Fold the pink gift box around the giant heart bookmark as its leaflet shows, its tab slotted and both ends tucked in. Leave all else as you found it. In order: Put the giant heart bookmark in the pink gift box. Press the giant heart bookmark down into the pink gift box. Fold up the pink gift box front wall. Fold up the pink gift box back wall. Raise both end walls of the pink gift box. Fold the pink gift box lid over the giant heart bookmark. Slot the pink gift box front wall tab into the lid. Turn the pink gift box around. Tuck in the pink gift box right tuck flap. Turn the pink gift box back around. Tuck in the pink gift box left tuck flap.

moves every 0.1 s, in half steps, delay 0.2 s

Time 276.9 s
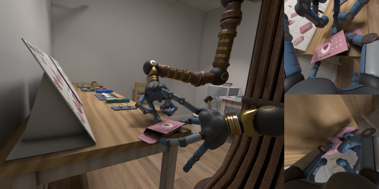C509 R521550391515576437537436432016t500499679i535500632m500535632r466500632e613501459 L530555373417535542543494590132t500576679i646500657m500424679r354500657e671486296

R507500495
R508500493 Lm501501499
R510502492t500502499
R512502491t500502499
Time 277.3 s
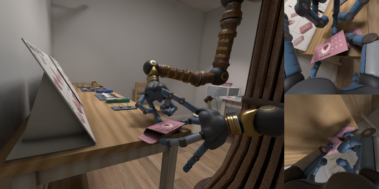C509 R521550391515576437537436432016t500499680i535500632m500535632r466500632e613501459 L530555373417535542543494590132t500576679i646500657m500424679r354500657e671486296

L498504501t500499499
Rt500501499
R509502495 Lm501502501
Rt500502498
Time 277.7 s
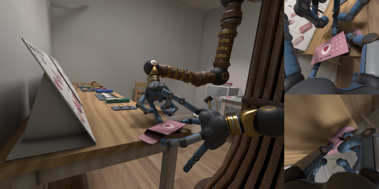C509 R522550390515576437537436432016t500499680i535500632m500535632r466500632e613501458 L530555373416535542543494590132t500575678i646500657m500424678r354500657e671486296

Rt500504498 Lt500499501
hold
R507496495t500505497
R507490495 Lm502502501
R505488496t500504498
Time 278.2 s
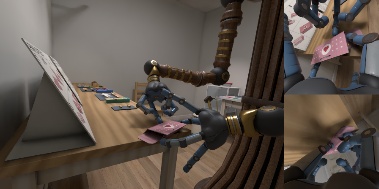C509 R522550390515576437537436432016t500498680i535500632m500535632r466500632e613501458 L530555373416535542543494590132t500575679i646500657m500424679r354500657e671486296

R504488499
R504488499500498500500t500501500 Lm501503500
R504490499500496500500
R506494498500496500500t500498501
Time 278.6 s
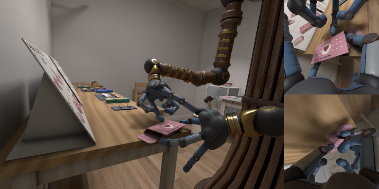C509 R523548389515576437537436433012t500503677i535500632m500535632r466500632e613501458 L530555373416535542543494590132t500575679i646500657m501424679r354500657e671486296

R509496497501494502500t500497501
R512498493500492504500 Lm500502500
R514498491498490505500 Lm499502500
R516500490498488505500 L500504500496500500500
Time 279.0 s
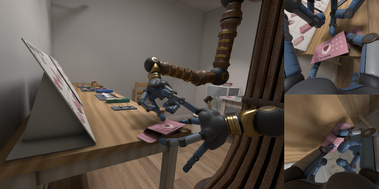C509 R525546388517576438541437434014t500501678i535500632m500535632r466500632e613501458 L530555373417535543543494590132t500575679i646500657m501424679r354500657e671486296

R517500489498488505500 Lm499502499
R517500489498490505500e508500486
R516500490498490507500
R514500491498492505500
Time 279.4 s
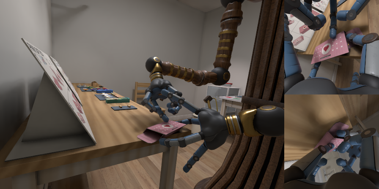C509 R528547386519576438548438439015t500500678i535500632m500535632r466500632e615501456 L530555373417536543544494590132t500576679i646500657m500424679r354500657e670485295

R516500490499492503500
R508500499t500499501 Lm500503500
R500500504
R496500508
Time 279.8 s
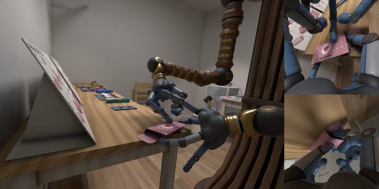C509 R531547383521576439554439442014t500501678i535500632m500535632r466500632e616501455 L530555373417536543544494590132t500576679i646500657m500424678r354500657e670486295

R495500508t500497502
hold
hold
hold
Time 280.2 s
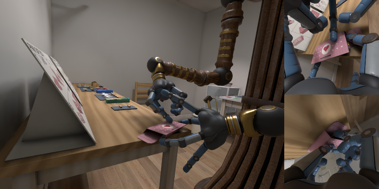C509 R530547385521576439554439442013t500502678i535500632m500535632r466500632e615501456 L530555373417536543544494590132t500576679i646500657m500424679r354500657e670486295

R497500503t500496502 Lm500503501
R496502506
R495502508
R495502508t500495502
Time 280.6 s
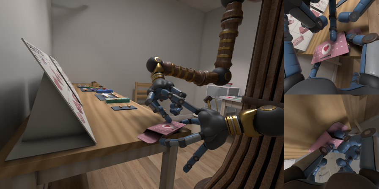C509 R529547385521576439554439442013t500502678i535500632m500535632r466500632e615501456 L530555373417536543544494590132t500576679i646500657m500424679r354500657e670486295

R495500508t500494503
R495500508
Rt500494503 Lm501502499
hold
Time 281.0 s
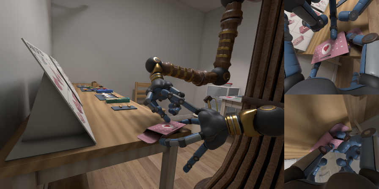C509 R528547386521576438554439442014t500501678i535500632m500535632r466500632e613501457 L530555373417536543543494590132t500576679i646500657m500425679r354500657e670486295

hold
R499498503t500494503
R499494503t500493504
R501494502
R504494499
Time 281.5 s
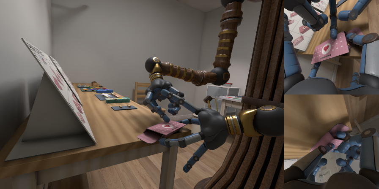C509 R528547386521576438554439442015t500500679i535500632m500535632r466500632e613501458 L530555373417536543544494590132t500576679i646500657m500424679r354500657e670486295

R506496498
R507496495t500497501
R510498492
R514498491t500500499
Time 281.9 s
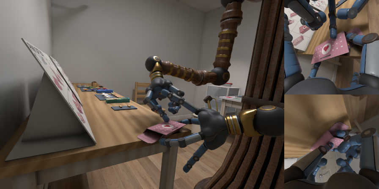C509 R528545386521576439554439442019t500496681i535500632m500535632r466500632e614501457 L530555373417536543544494590132t500576679i646500657m500424679r354500657e670486295

R514498491t500501500 Lm500502500
R512498491t500503499
Rt500504498
hold
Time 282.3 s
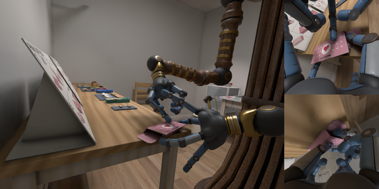C509 R531545384521576439554439442019t500496681i535500632m500535632r466500632e616501455 L530555373417536543544494590132t500576679i646500657m500424679r354500657e670486295

hold
R493494509501496497500
R481490518503494497500
R468490529506492493500 Lm499502501
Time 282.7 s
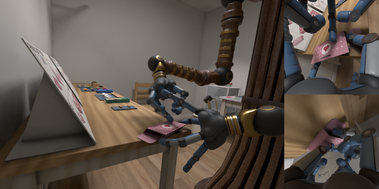C509 R531545383521576439554439442015t500500679i535500632m500535632r466500632e614501457 L530555373417536543544494590132t500576679i646500657m500424679r354500657e670486295

R457494535507490489500
R447502536507488489500
R439508531507486489500 L503504501494498502500
R433512514507488491500 L504502500494494502500
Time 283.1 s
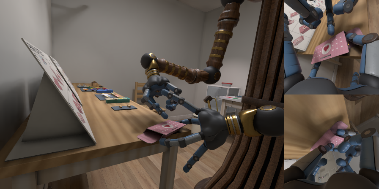C509 R523544389530578444554438443015t500500679i535500632m500535632r466500632e595498471 L530555373417536543543494590132t500576679i646500657m500424679r354500657e670486295

R431514493506488493500 L508502499494490502500
R443518468506490493500 L511502500492486503500
R455518448506492493500 L511500500491484503500m500500499
R473518444505494496500 L512498498486484503500m500499499
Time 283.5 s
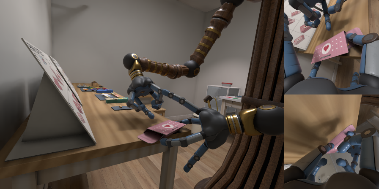C509 R509547391540578452556438445015t500500679i535500632m500535632r466500632e568488476 L531555373415536538539495592131t500576679i646500657m500426680r354500657e673487297

R488518449502496499500 L512496498484482504500
R502516465 L511494500481484507500
R514512480499500503500 L509494501479488508500e493504509
R516506490 L507494502479492508500e479498495
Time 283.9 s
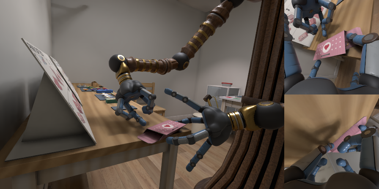C509 R504551380546578457556437446015t500500679i535500632m500535632r466500632e557481469 L533553373410536526528502596132t500576679i646500657m500425679r354500657e675487299

R512504491 L503494501481494507500t500498500
R508502493 L499498498484498504500e483498494
L497500497488502502500
R504498499 L497502497492504501500
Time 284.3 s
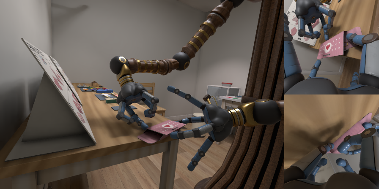C509 R507553377545578457556438446015t500500679i535500632m500535632r466500632e559482468 L534551373408534518524514596131t500576679i646500657m500425679r354500657e672487298

L497504497494506500500
L497504497
L497504497496504500500
L497504497496504500500
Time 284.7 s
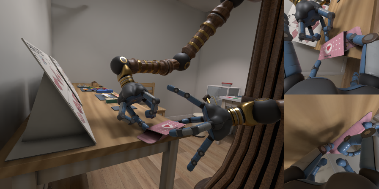C509 R507553377545578457556438446015t500500679i535500632m500535632r466500632e559483468 L533551373408534521528516595131t500575679i646500657m500425679r354500657e670486296

L497504499494504502500
Lm501500500
L499504498496502500500
Rt500501500 Lm502500501
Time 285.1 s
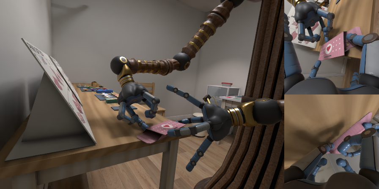C509 R507553377545578457556438446015t500499679i535500632m500535632r466500632e559483469 L533551373409534523530516594131t500575679i646500657m499424678r354500657e670485295

Lt500500501
Lt500501501m501501501
hold
L497506499496504500500t500501500
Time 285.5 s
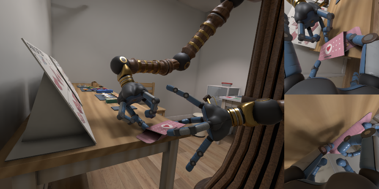C509 R507553377545578457557438446015t500500679i535500632m500535632r466500632e559483469 L533551373409534524530516594132t500575679i646500657m500423679r354500657e670485295

R504500499 L496506500496506500500
Lm501502500
L498506501496504501500
L496506501496506500500
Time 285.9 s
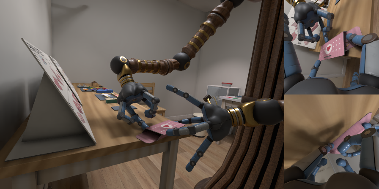C509 R507552377545578457557438446016t500499679i535500632m500535632r466500632e559483469 L532551373410534525532516593132t500575679i646500657m500423679r354500657e669485294

Lt500502499m501503500
Rt500502499
hold
Rt500502498 Lm502504500
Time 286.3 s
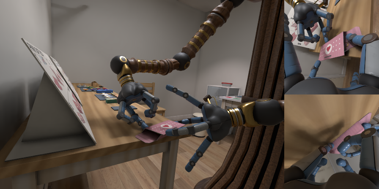C509 R507552377545578457557438446016t500499679i535500632m500535632r466500632e559483469 L532551373410534526533516593133t500575679i646500657m500423678r354500657e669484294

Lm502504501
L503506501496498501500t500503501m502505501
Rt500503498 L506506500496494501500
Rt500503498 L506506500496494500500
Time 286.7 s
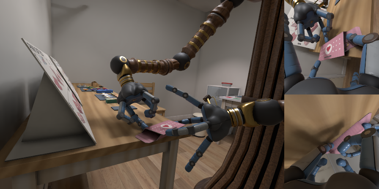C509 R507553377545578457557438446016t500499679i535500632m500535632r466500632e559483469 L532551373409534525531516594132t500575678i646500657m500423679r354500657e669485294

Rt500504498 L503510501496498500500
Rt500504498 L498510501496504500500m500502500
L496510500496508500500m499502500
Rt500501500 L494508500496508500500m498502500
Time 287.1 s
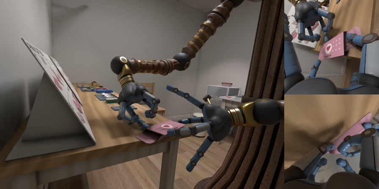C509 R507553377545578457557438446013t500502677i535500632m500535632r466500632e559483468 L533551373409534523530515594130t500575679i646500657m502425679r354500657e670485295

L494508502496510500500t500503500
Rt500500501 L494508502494510500500
Rt500499501 L495508504493510498500t500504500m498501501
Rt500499500 L495508504495510498500
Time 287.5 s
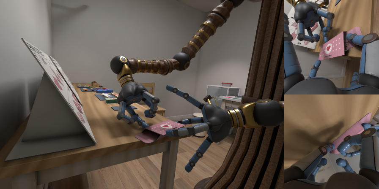C509 R507552377545578457557438446012t500502678i535500632m500535632r466500632e559482469 L532551373410534527533515593130t500575679i646500657m499425678r354500657e669485294

Rt500495502 L494508502496510500500m501501501
Rt500499500
Rt500498501 Lt500505500m502501501
hold
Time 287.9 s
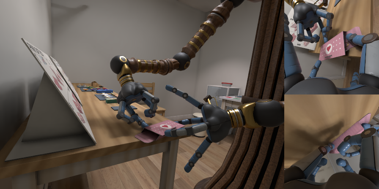C509 R506552377544578457557438446014t500501678i535500632m500535632r466500632e559482469 L531551373410534529535515592131t500575679i646500657m498425679r354500657e668484293

hold
R506502498t500498501 L500508504496504500500m503501501
R503502501 L502508506496500500500
R500502504 L503508503497498499500t500505500
R496500506t500497502 L505508502497496499500
R495498508 L505506502497496499500t500506500m500502500
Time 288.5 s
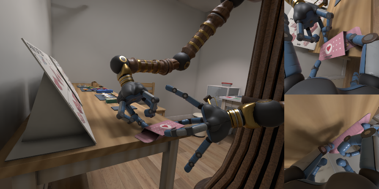C509 R506552377545578457557438446014t500501678i535500632m500535632r466500632e558482469 L532551373410534528534514593131t500574679i646500657m501424679r354500657e669484293

R495498508t500501500 L505506502497498499500m499500499
hold
Lt500506500
R501498502 L503506503496500501500
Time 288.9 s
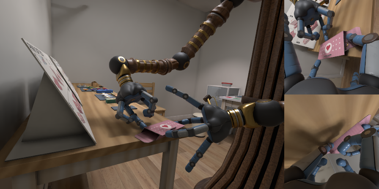C509 R505552379545578457556438446016t500499680i535500632m500535632r466500632e558482469 L532551372410535526532512594130t500575679i646500657m501426679r354500657e669485294

hold
L503504503496500500500t500507500
hold
hold
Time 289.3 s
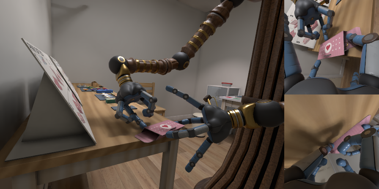C509 R505552379545578457556438446015t500500679i535500632m500535632r466500632e558482469 L532551372410534526532511594130t500575679i646500657m500425679r354500657e670485294

hold
hold
R503498501
R504498500 Lt500506501
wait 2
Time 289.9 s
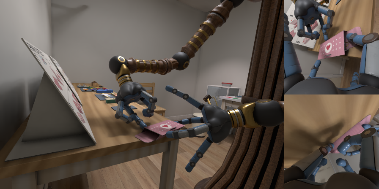C509 R505552379545578457556438446015t500500679i535500632m500535632r466500632e558482469 L532551372410535526532512594132t500576679i646500657m500425679r354500657e669485294

hold
R492496495504502505500 L503508503498498501500
R483490487508506510500 L503508503500498500500
R476486477513504512500 L503510501501498497500
R477486466516502513500 L501510502503500497500
